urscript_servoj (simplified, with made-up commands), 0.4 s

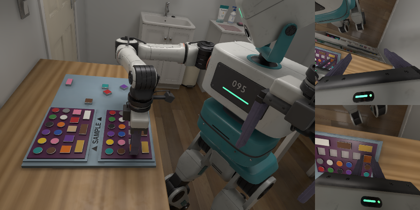R joints 86 32 -79 106 -90 100 -79, 424 -108 45, 0 0 -100, 46 89 0, 29. L joints 146 51 -105 112 133 -104 62, 320 220 264, 0 0 -100, 0 100 0, 128. Torso joints 302. Base. Camera 690 287 562, -53 -62 -58, -82 55 15
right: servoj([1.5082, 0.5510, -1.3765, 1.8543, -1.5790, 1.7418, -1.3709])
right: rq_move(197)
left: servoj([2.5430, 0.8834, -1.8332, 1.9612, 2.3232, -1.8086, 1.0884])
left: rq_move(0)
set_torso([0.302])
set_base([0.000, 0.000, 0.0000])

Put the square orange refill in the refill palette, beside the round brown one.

right: servoj([1.4969, 0.5507, -1.3843, 1.8532, -1.5918, 1.7330, -1.3759])
right: rq_move(213)
